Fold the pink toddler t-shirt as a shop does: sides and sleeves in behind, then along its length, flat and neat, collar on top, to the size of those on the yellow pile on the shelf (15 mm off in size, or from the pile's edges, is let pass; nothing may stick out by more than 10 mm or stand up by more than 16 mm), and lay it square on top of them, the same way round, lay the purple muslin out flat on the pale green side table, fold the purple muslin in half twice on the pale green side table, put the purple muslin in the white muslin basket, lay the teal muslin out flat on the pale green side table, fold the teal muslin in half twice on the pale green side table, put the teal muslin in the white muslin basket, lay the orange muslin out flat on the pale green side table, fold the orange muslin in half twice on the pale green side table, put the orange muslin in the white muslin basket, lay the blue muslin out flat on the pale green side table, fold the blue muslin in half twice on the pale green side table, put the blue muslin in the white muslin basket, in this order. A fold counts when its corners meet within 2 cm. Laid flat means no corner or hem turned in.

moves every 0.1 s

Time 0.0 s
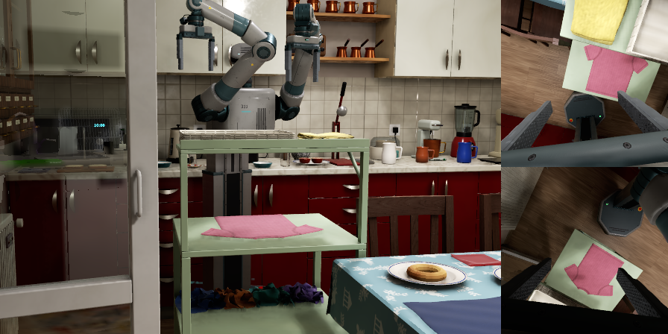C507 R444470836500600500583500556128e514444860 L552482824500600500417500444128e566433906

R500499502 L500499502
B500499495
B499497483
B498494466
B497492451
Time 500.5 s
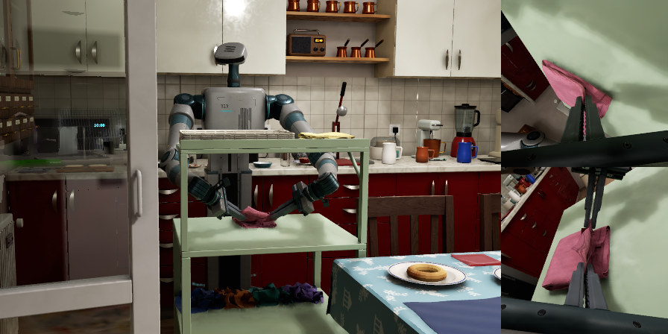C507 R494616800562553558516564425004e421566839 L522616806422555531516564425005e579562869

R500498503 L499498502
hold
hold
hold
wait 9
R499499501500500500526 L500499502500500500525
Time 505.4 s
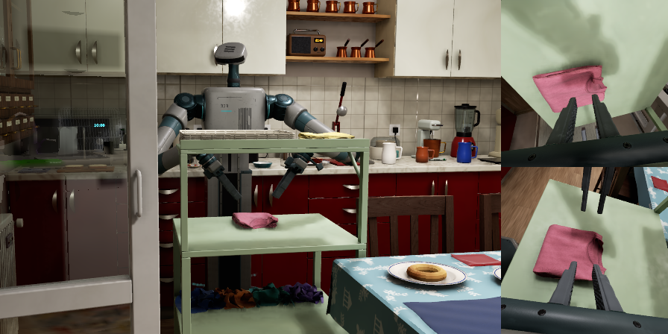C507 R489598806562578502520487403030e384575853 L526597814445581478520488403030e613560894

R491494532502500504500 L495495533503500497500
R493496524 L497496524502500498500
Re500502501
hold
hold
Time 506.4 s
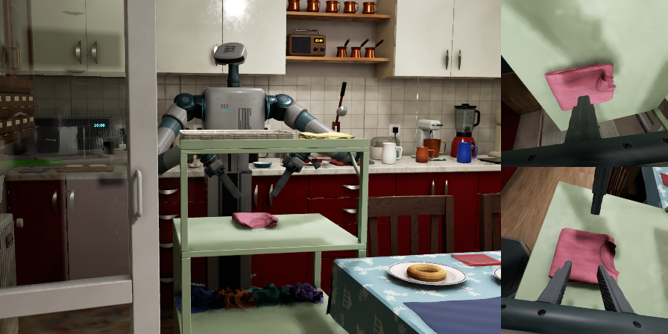C507 R490599815560580505520491403050e383576855 L524598818445581481520490403000e614560896

R529522510505500497500 L495515474501501506500
R529523511505500497500 L496515473501500506500
R529522511505500497500 L495515474500500506500
R527523510504500497500 L493515475501500505500
R525524509503500497500 L490516477501500505500
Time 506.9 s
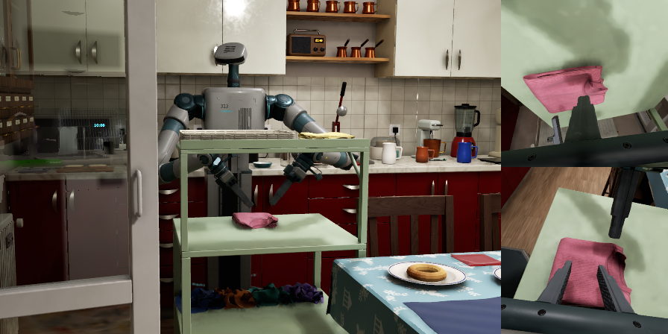C507 R502608818563577511520497402050e392582857 L522605807438576483520494402000e608564892

R523526508503500497500 L489516477502500504500
R520525507503500498500 L488516479502500503500
R514517505 L491511485501500502500
R508509503501500499500
hold
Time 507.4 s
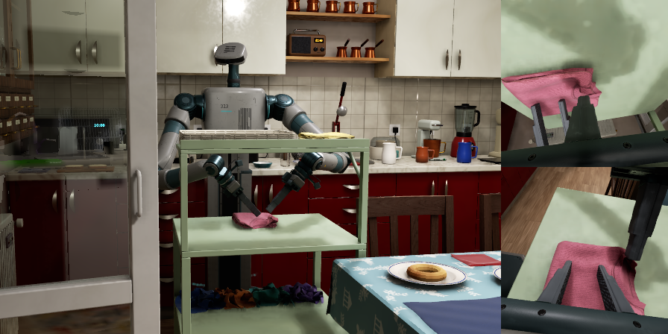C507 R508616820565575513521500402050e397587859 L518610801435574485519497402000e600567887

hold
hold
hold
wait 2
R500501501
R500502501
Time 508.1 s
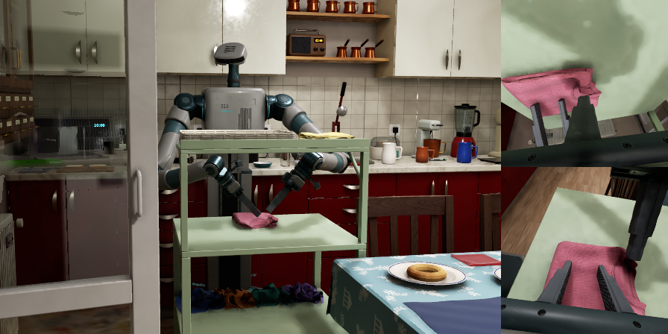C507 R508617820565575513520500402050e397587859 L518610801435574484520497402000e600567887

R500504501
R500504501
R500504501
R499504501
R499504501
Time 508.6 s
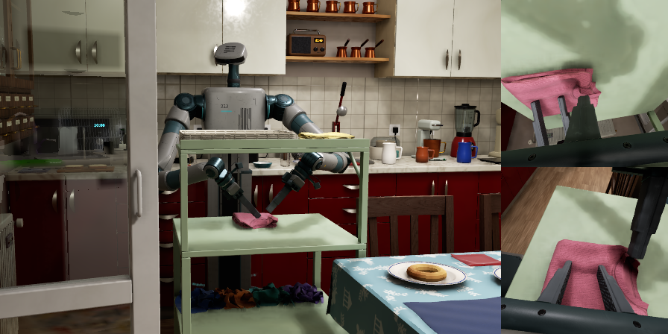C507 R508619820565575513520500402050e397587860 L518610801435574484520497402000e600567887

R499505501
R500505501
R500505501
R500504501e504503503
R500504501
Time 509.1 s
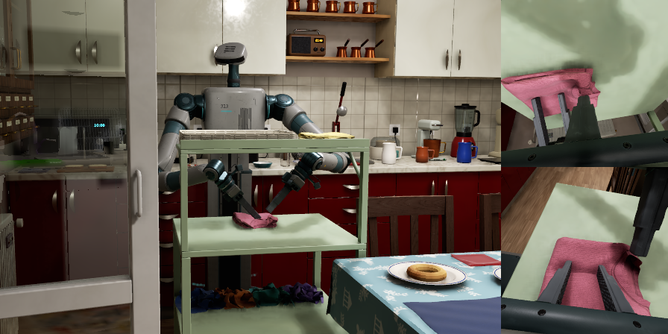C507 R508621820565574513520500402050e397588861 L518610801435574484520497402000e600567887

R500505501
R500505501
hold
R500499501500500500500
R499499501
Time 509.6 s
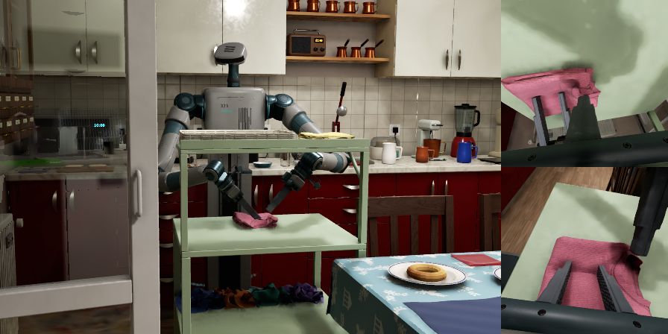C507 R508621820566574513520499402050e398589862 L518610801435574484520497402000e600567887

hold
hold
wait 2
R500500501501500501500 L500502501
L500506500
L500509500
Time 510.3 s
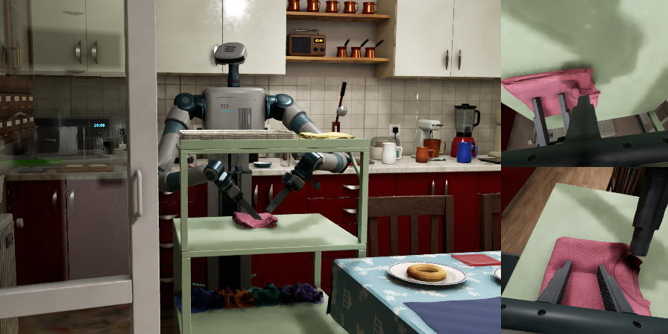C507 R508621820566574514520500402050e398589861 L518610801435574484520497402000e600567887

L500510500
L500510500
L499510500
L499510500
L500510500
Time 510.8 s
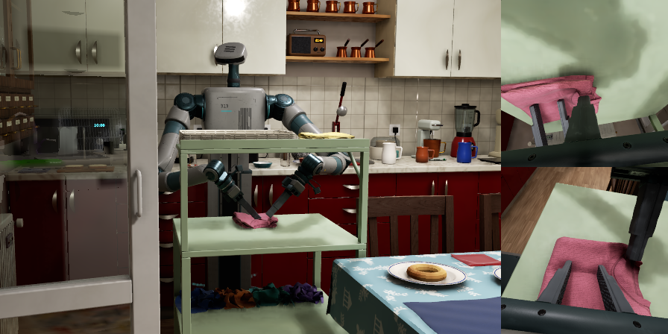C507 R508621820565574514520500402050e398588861 L518615800435574484520497402000e599569887

L500510500
L500510500500499500500
L500509500
L500507499
L500506499
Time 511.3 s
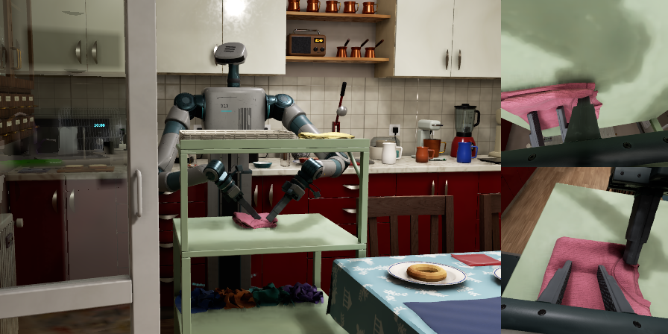C507 R508621820565574514520500402050e398588861 L519619800435574484520497402000e598570888

L500505499
hold
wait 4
L500500500
hold
hold
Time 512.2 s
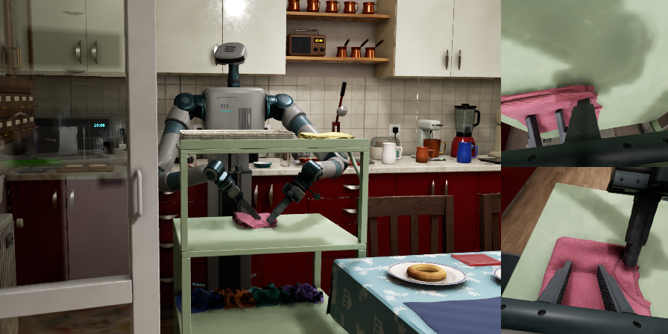C507 R508621820565574514520500402050e398588861 L519621799435574484520497402000e597571888

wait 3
R499501501
R499502501
L500500499
L501500497
R499501501500500500500 L502500496
L503499495
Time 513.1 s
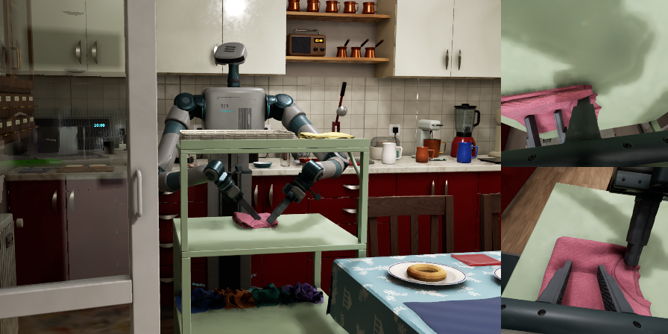C507 R508621820566574514520500402050e398589861 L519621798435574484520497402000e597571887

L503499495
L503499495
L503500495
L503500495
L502499497
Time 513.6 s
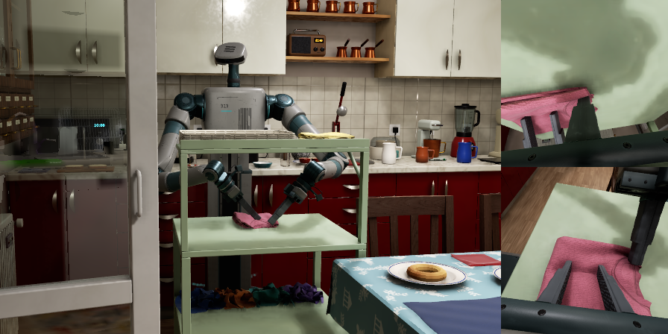C507 R508621820566574514520500402050e398589862 L520621796435574484520497402000e596570886

hold
hold
hold
L502491501499501500540
L504483503499501500540
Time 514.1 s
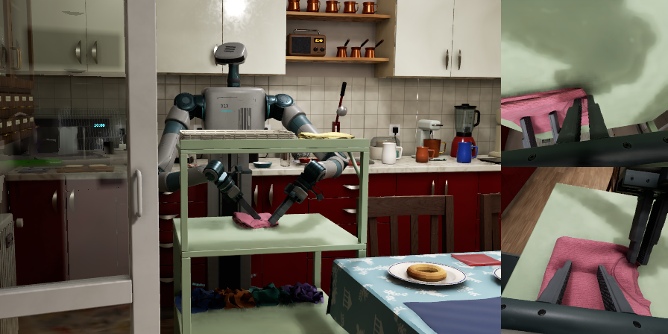C507 R508621820566574514520500402050e398589862 L521620796435574484520496402027e596570886

L505477509499501500538
L503477517500500500500
L502478523
L501479524
L501485518
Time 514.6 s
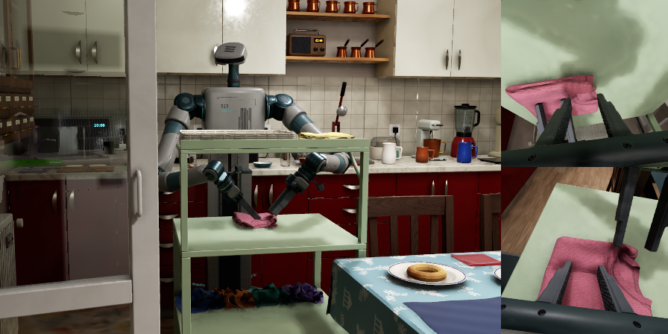C507 R508621820566574514520500402050e398589862 L523611802435574483520496402050e602568890

hold
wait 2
L499499501
hold
hold
R497494500500501500490 L497501507501500500490
